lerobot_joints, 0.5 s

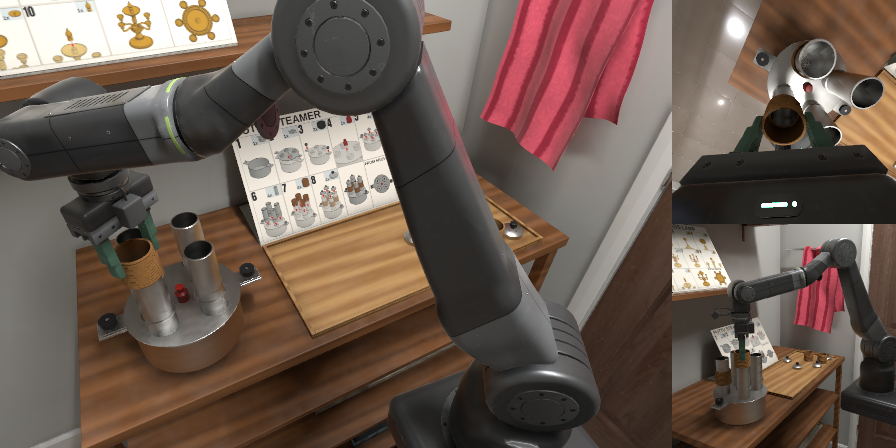R joints -58 38 64 0 78 14, 413 451 272, 0 0 -100, 69 -72 0, 57. Torso joints 494. Base. Camera -124 322 703, 73 -27 -63, -35 -94 -1
{"j1.pos": -58.5, "j2.pos": 38.3, "j3.pos": 64.1, "j4.pos": 0.0, "j5.pos": 77.6, "j6.pos": 14.5, "grip.pos": 52, "t1.pos": 494.1, "forward.pos": 0.0, "left.pos": 0.0, "turn_left.pos": 0.0}

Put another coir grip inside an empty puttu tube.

{"j1.pos": -58.4, "j2.pos": 42.6, "j3.pos": 69.9, "j4.pos": 0.0, "j5.pos": 67.5, "j6.pos": 14.3, "grip.pos": 40, "t1.pos": 494.1, "forward.pos": 0.1, "left.pos": -0.1, "turn_left.pos": 0.0}
